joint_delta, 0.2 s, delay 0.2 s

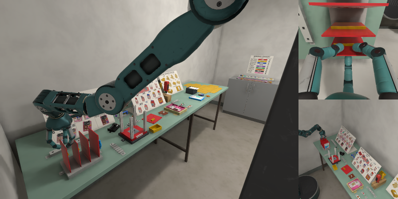R joints -38 40 49 -34 -70 -113, 544 295 149, -2 4 -100, -93 37 3, 23, tips 0 -20 153, 17 10 153, -17 10 153. Torso joints 822. Base. Camera -96 319 559, 72 -60 -35, -63 -77 1

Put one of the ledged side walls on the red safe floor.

R499512424484553542483t500510500i492495500m508495500 B500500500
